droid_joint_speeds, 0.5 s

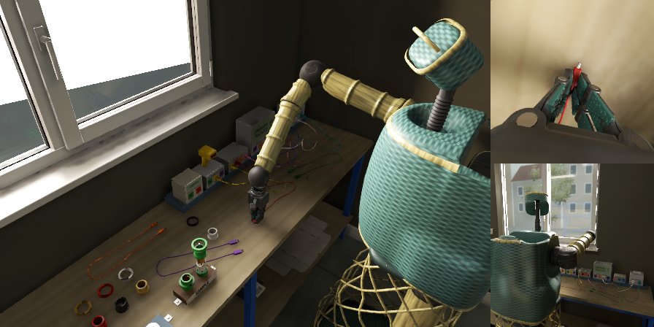R joints 103 2 47 104 -85 -46 0, 584 140 18, 0 0 -100, 100 9 0, 11. Torso joints 788. Camera -106 1064 1162, 51 -62 -59, -77 -64 1

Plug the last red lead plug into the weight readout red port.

[0.17, 0.06, 0.09, 0.10, 0.16, -0.07, 0.31, 1.00, -0.001]
